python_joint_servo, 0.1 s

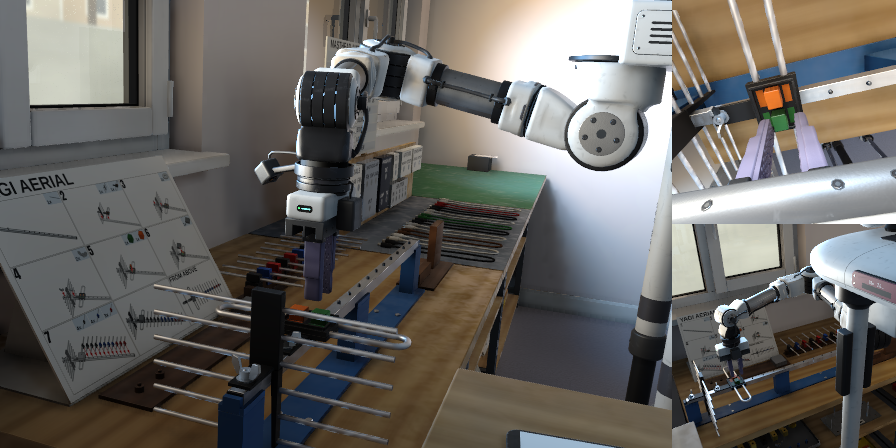R joints 9 102 -94 112 -80 82 102, 553 336 164, 0 -1 -100, 0 -100 1, 23. Torso joints 599. Base. Camera 282 1065 410, 32 -92 -21, -94 -34 6
arm.servo_j([0.153, 1.781, -1.643, 1.950, -1.394, 1.437, 1.778])
arm.gripper.move(0.023)
torso.move(0.599)
base.move(0.000, 0.000, 0.000)

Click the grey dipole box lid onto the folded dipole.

arm.servo_j([0.258, 1.787, -1.618, 1.960, -1.382, 1.456, 1.687])
arm.gripper.move(0.063)
